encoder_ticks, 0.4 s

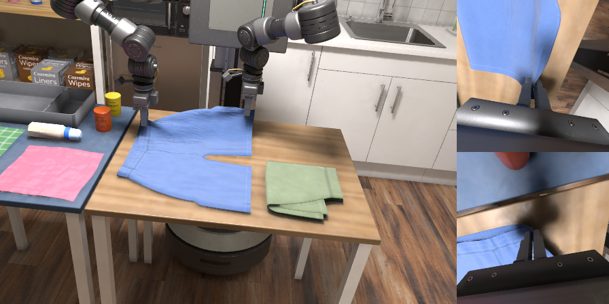R joints 93 42 -123 128 -65 -13 82, 364 -286 48, -6 0 -100, -100 0 6, 5. L joints 94 -2 -114 134 -67 -10 -48, 281 59 86, -6 0 -100, -100 0 6, 9. Torso joints 755. Base. Camera 1595 10 723, -85 0 -53, -6 99 9
3103,2525,654,3508,1314,1898,2981,5,3123,2021,755,3571,1286,1930,1504,9,755,0,0,2048

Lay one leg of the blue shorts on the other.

3159,2510,661,3468,1295,2030,2962,4,3208,2107,832,3517,1303,2128,1389,9,751,0,0,2048
